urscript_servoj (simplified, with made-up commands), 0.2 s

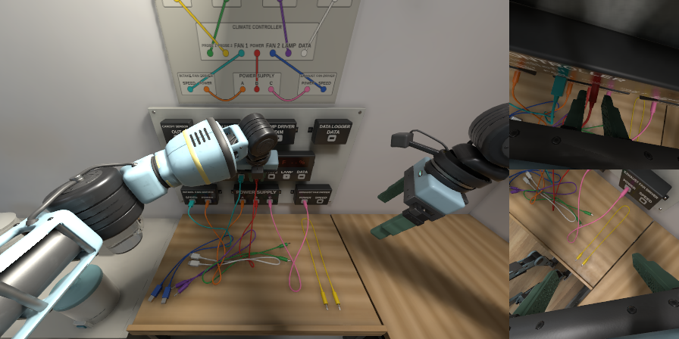R joints 106 68 -61 123 100 -90 2, 428 -271 305, 22 29 -93, 80 -60 0, 110. L joints 109 6 -76 73 59 -90 64, 627 -6 251, 45 0 -89, 1 -100 1, 24. Torso joints 447. Base. Head 0 34. Camera 179 0 580, 83 0 -55, 0 -100 0
right: servoj([1.8494, 1.1907, -1.0625, 2.1423, 1.7510, -1.5659, 0.0431])
right: rq_move(1)
left: servoj([1.9063, 0.1052, -1.3339, 1.2783, 1.0357, -1.5755, 1.1228])
left: rq_move(200)
set_torso([0.447])
set_base([0.000, 0.000, 0.0000])
set_head([0.0015, 0.5873])

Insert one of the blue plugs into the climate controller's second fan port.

right: servoj([1.8498, 1.1909, -1.0623, 2.1432, 1.7511, -1.5661, 0.0437])
left: servoj([1.9340, 0.1254, -1.3053, 1.3638, 1.0599, -1.6442, 1.1672])
set_base([0.000, 0.000, -0.0002])
set_head([0.0023, 0.5862])
